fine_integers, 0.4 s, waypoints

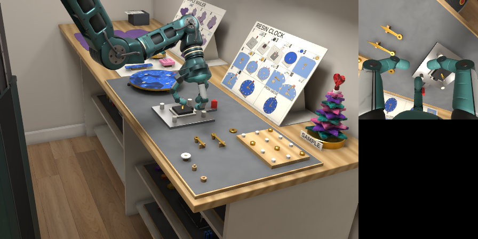R 453 160 943, 0 1 -100, -38 92 1, 40, tips 0 -29 136, 25 14 136, -24 14 136. Base. Camera 320 -984 1467, 7 89 -45, 100 -6 4
45255,16018,94263,-6095,30808,137,4010,0,-2851,13641,2462,1422,13649,-2433,1405,13649,0,0,0

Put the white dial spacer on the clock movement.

42552,20,92735,-1108,31315,20,3998,0,-2846,13641,2468,1432,13641,-2457,1383,13641,-1,0,1
